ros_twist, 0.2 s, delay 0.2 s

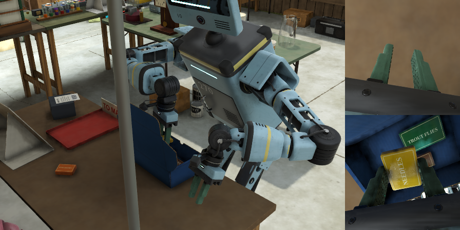R 411 75 142, 11 0 -99, -9 -100 -1, 44. L 494 393 115, 42 0 -91, 0 -100 0, 28. Base. Camera 1093 1191 956, -48 -74 -48, -83 55 -2

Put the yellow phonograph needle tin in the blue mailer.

right_twist: {linear: {x: 0.014, y: 0.029, z: -0.171}, angular: {x: -0.04, y: 0.02, z: 0.13}}
right_gripper: {position: 0.033}
left_twist: {linear: {x: 0.000, y: 0.000, z: 0.000}, angular: {x: 0.00, y: 0.00, z: 0.00}}
left_gripper: {position: 0.028}
cmd_vel: {linear: {x: 0.000, y: 0.000}, angular: {z: 0.00}}
